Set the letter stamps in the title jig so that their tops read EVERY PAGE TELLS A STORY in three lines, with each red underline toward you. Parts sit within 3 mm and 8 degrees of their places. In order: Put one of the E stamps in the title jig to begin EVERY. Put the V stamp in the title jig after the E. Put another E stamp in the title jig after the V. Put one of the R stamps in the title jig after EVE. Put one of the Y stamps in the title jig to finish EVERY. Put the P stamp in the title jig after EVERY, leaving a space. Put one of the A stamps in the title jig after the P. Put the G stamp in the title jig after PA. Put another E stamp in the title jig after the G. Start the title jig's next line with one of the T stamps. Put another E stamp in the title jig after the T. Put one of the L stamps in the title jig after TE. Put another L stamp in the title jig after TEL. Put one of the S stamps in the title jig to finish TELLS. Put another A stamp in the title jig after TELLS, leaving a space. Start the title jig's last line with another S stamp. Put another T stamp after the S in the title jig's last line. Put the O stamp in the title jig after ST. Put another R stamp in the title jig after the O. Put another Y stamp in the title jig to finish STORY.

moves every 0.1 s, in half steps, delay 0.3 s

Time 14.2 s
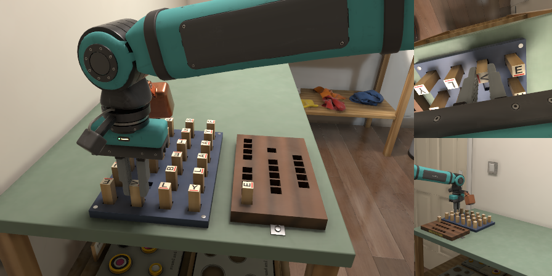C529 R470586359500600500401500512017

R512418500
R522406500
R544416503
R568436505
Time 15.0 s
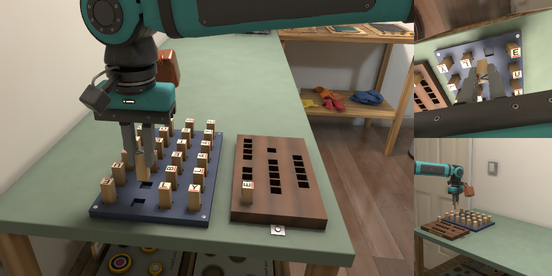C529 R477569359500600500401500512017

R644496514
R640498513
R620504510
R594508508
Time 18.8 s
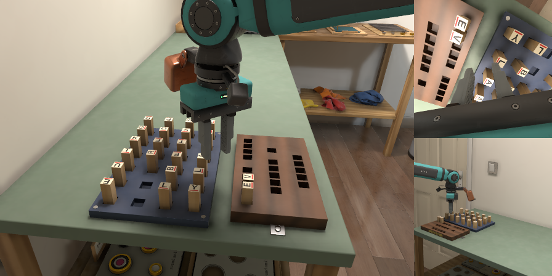C529 R500575374501600500426500433030

R451528528500426502500
R473546516
R491554507
R500550502
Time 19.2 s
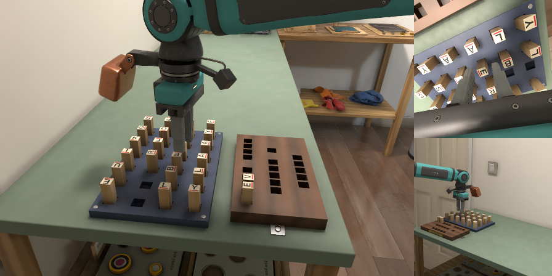C529 R487576381500600500480500402030

R502536500
hold
R502508498
hold
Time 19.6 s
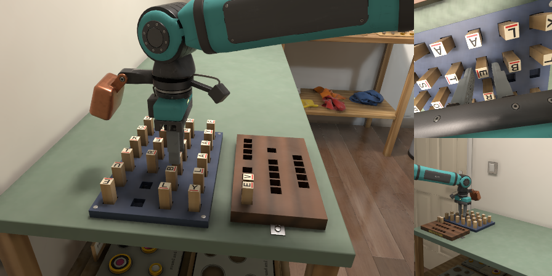C529 R486585382500600500488500401030

hold
hold
R502496500500500500470
hold
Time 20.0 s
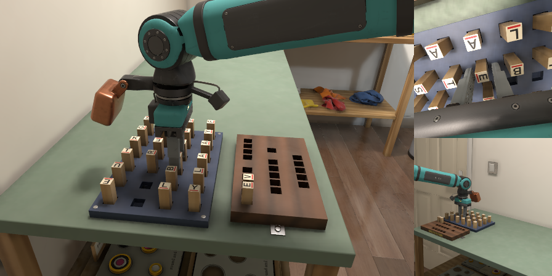C529 R486586382500600500487500401030

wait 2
R502492498
R502470498
R504444499
R511418498
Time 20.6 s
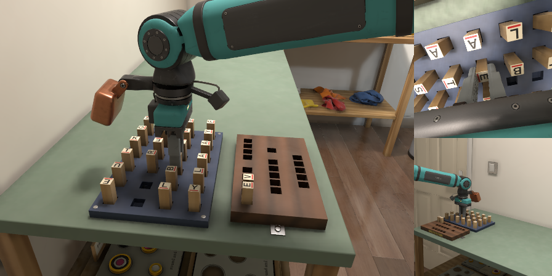C529 R486586382500600500487500401017

R519408495500504500500
R535416488500526500500
R550434482500556500500
R569458475500590500500
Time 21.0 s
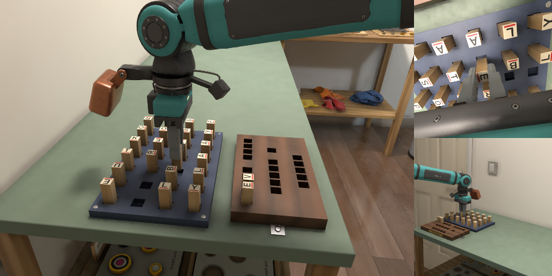C529 R486578382500600500487500401017

R584478470500614500500
R595490465500628500500
R597494464500634498500
R597496464500638498500
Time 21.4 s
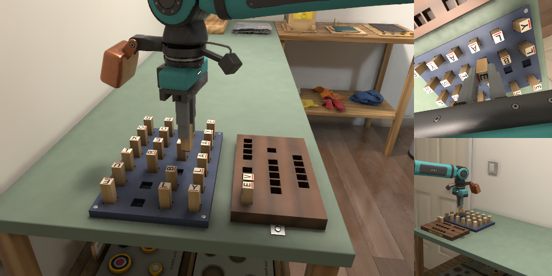C529 R494568379500600500457500410017

R595498465500634498500
R582502469500616500500
R565508476500588500500
R539508486500554500500
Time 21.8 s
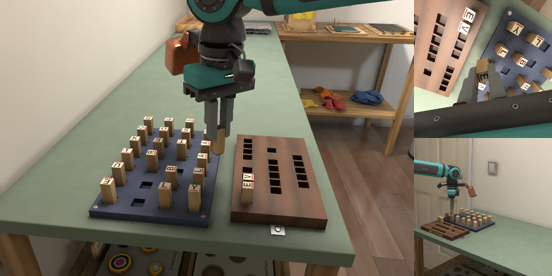C529 R509568373500600500407500463017

R521504493500528498500
hold
hold
hold
